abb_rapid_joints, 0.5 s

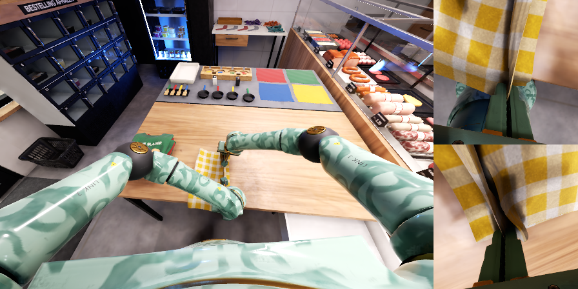R joints 69 12 -113 58 70 -42 94, 562 -82 824, 39 14 -91, 17 96 22, 2. L joints 68 -7 -125 90 75 -79 129, 273 -51 820, 15 3 -99, -15 -99 -5, 2. Torso joints 442. Base. Head -4 52. Camera 111 -6 1473, 62 -4 -78, -7 -100 0
T_ROB_R: MoveAbsJ [68.9,11.8,-113.2,57.9,69.5,-41.8,93.5], vmax, fine, tool0;
T_ROB_R: g_MoveTo 2.3;
T_ROB_L: MoveAbsJ [67.6,-6.7,-124.7,89.7,75.3,-78.7,128.6], vmax, fine, tool0;
T_ROB_L: g_MoveTo 1.9;
Set_torso [441.9];
Set_base [0.0,0.0,0.0];
Set_head [-4.1,51.6];

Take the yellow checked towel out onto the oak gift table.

T_ROB_R: MoveAbsJ [68.8,14.0,-112.6,58.7,71.8,-40.0,89.7], vmax, fine, tool0;
T_ROB_R: g_MoveTo 17.3;
T_ROB_L: MoveAbsJ [67.5,-7.0,-124.2,88.4,77.6,-78.7,126.6], vmax, fine, tool0;
T_ROB_L: g_MoveTo 16.9;
Set_base [0.2,0.0,0.0];
